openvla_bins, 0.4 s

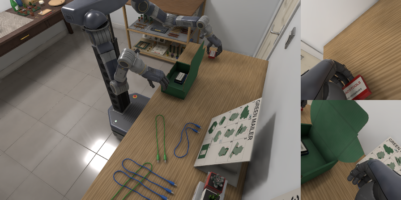R 44 -77 940, 18 63 76, 98 -6 -18, 42, tips 15 18 124, 21 75 125, 4 75 125, -12 76 122, -27 77 110. L 454 -338 1289, 5 63 77, -90 -31 31, 40, tips 16 -19 124, 21 -73 125, 4 -73 126, -13 -72 122, -28 -70 109. Base. Camera 848, -5 -63 -77

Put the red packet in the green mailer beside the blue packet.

128 128 128 128 128 128 111 128 128 128 128 128 128 128 128 128 128 128 128 128 128 128 95 100 85 128 128 128 65 128 128 128 128 128 128 128 128 128 128 128 128 128 128 128 128 128 128
